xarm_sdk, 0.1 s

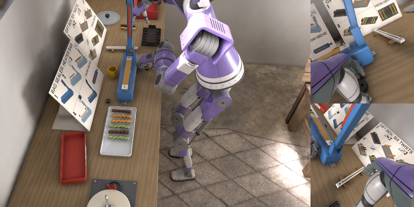R 317 -452 919, 0 0 -100, 91 42 0, 96, tips 15 -12 123, 21 106 124, 4 106 125, -13 107 122. L 268 -206 775, -1 -17 -98, -100 7 0, 47, tips 15 -16 124, 24 -77 125, 6 -79 124, -10 -40 66. Base. Camera 305 1246 2032, -5 -68 -74, -100 3 4
right.set_servo_cartesian([317.1, -451.9, 918.6, -180.0, 0.0, 114.8])
right.set_gripper_position(850)
right.move_thumb(15.0, -12.0, 123.1)
right.move_index(21.1, 105.6, 124.2)
right.move_middle(4.0, 106.3, 125.3)
right.move_ring(-12.5, 106.7, 121.6)
left.set_servo_cartesian([267.9, -206.3, 775.1, -179.8, -10.0, -94.1])
left.set_gripper_position(412)
left.move_thumb(15.4, -16.4, 124.1)
left.move_index(23.7, -76.8, 125.2)
left.move_middle(6.4, -79.2, 124.0)
left.move_ring(-9.9, -40.4, 65.8)
base.move(0.0, 0.0, 0.0)

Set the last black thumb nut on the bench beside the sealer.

right.set_servo_cartesian([317.7, -452.2, 918.2, -179.9, -0.1, 114.8])
left.set_servo_cartesian([270.7, -206.6, 790.2, -179.9, -9.9, -94.2])
left.set_gripper_position(417)
left.move_thumb(14.9, -16.1, 124.1)
left.move_index(23.7, -77.8, 125.2)
left.move_middle(6.3, -78.8, 125.1)
left.move_ring(-9.9, -40.4, 65.9)
base.move(0.2, 0.0, 0.0)
